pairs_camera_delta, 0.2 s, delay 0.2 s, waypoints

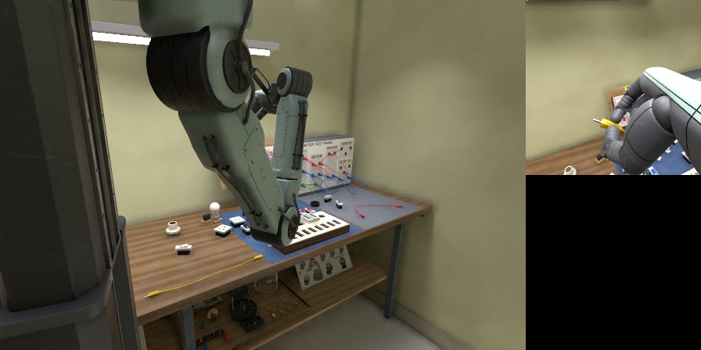R -79 -164 900, -68 58 44, 11 -51 85, 0, tips 23 42 129, 25 67 131, 8 54 76, -13 51 68. Base. Camera 551, 0 -96 -26

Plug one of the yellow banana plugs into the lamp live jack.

position x=-1 y=+0 z=-1 rotation rx=+0.0 ry=-0.1 rz=-0.1 thumb thumb_x=+0 thumb_y=+3 thumb_z=-1 index index_x=+0 index_y=-4 index_z=-2 middle middle_x=+0 middle_y=-1 middle_z=+1 ring ring_x=+0 ring_y=+0 ring_z=+2 | base forward=+0 left=+0 turn_left=+0.0
